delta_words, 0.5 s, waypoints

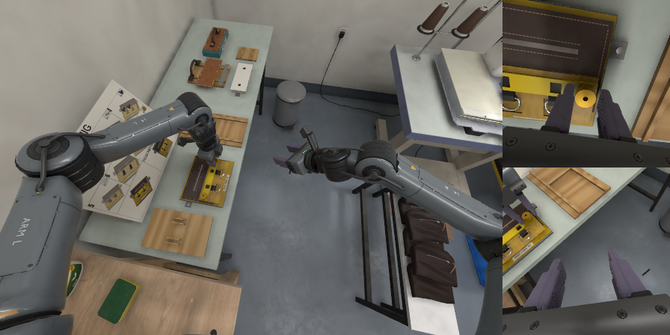R 112 569 305, -49 71 51, 72 0 69, 58. L -151 683 342, 0 100 1, 22 -1 98, 33. Base. Camera 1551, 0 91 41, 100 0 0

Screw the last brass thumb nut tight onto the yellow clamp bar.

R right 0 L down 1 near 1 ccw 42 close 19 B500500500
